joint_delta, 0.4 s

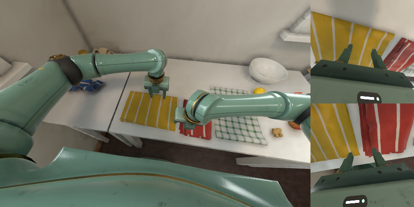R joints 78 34 -93 134 94 -111 138, 344 -94 73, 14 4 -99, -2 -100 -4, 56. L joints 82 21 -86 95 108 -103 105, 472 39 73, -4 -7 -100, -2 -100 7, 57. Torso joints 264. Base. Head 8 60. Camera 163 9 527, 50 7 -87, 14 -99 0

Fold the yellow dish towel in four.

R495486498487496501501500 L502464494455502495496500 B500500500
